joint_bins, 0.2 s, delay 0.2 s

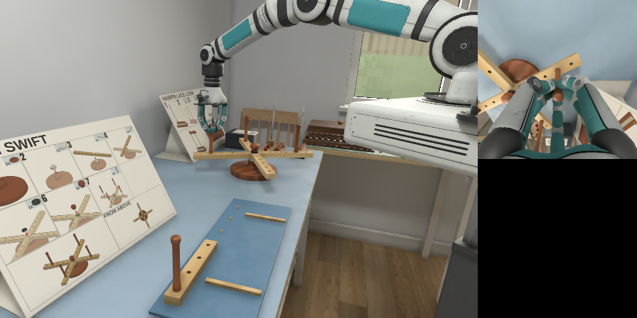R joints -11 67 48 1 65 29, 769 148 175, -1 1 -100, 95 -31 -1, 11, tips 0 -13 147, 14 -5 146, 9 12 147, -7 11 146, -12 -4 147. Torso joints 774. Camera -209 736 428, 77 -56 -31, -58 -81 4

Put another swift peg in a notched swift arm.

128 127 128 128 129 128 36 128 122 128 132 126 128 131 132 129 125 132 129 123 126 129 128
